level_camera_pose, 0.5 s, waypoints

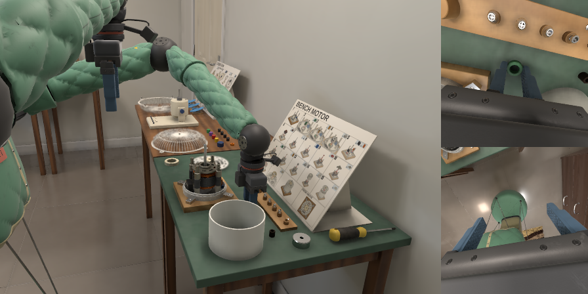R -224 171 733, 0 100 0, 22 0 -98, 110. L 99 523 899, -1 100 0, 30 0 -95, 26. Camera 540, 1 35 94, 100 -3 0
R444543433500600500522500402110 L525631475499600500530500405026

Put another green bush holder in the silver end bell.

L524621475499600500530500405000
